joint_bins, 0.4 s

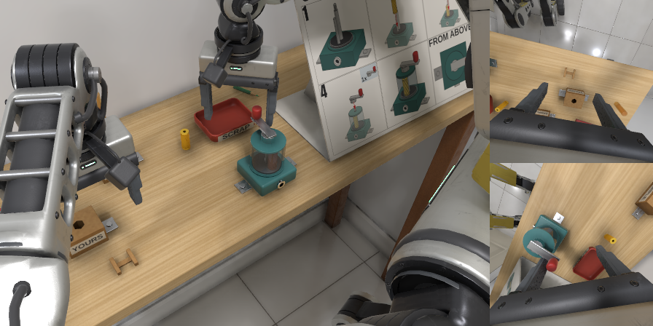R joints 134 6 -128 85 -40 71 -66, 443 -22 104, -1 0 -100, 86 51 0, 90. L joints 119 52 -102 97 -71 99 -151, 441 259 128, 0 0 -100, 27 96 0, 86. Torso joints 290. Base. Camera 70 429 606, 43 -54 -73, -77 -63 1

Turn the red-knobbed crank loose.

130 105 132 117 140 126 175 209 128 128 128 128 128 128 128 199 128 128 128 128
